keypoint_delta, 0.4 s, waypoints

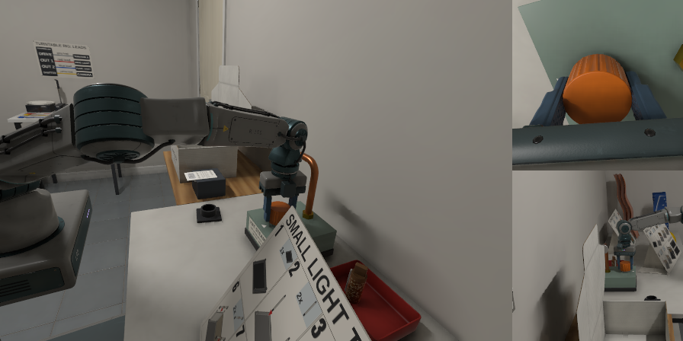R 86 350 556, 0 100 0, 96 0 29, 57. Camera 462, 3 38 93, 100 -7 0

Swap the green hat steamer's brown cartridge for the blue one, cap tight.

R500500500508500511493500489
